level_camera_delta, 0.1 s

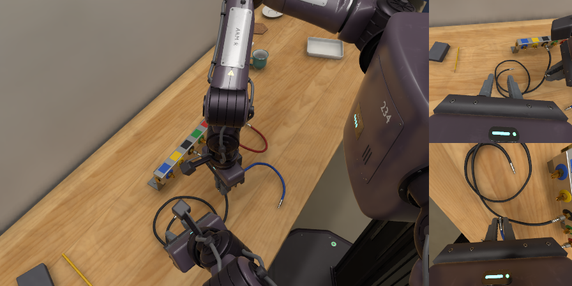R 16 742 453, 0 100 0, -55 0 84, 12. L -79 676 307, -46 71 54, 76 0 65, 30. Base. Camera 846, 0 78 63, 100 0 0

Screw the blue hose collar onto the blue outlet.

R477498503500541500488 L500500500 B500500500
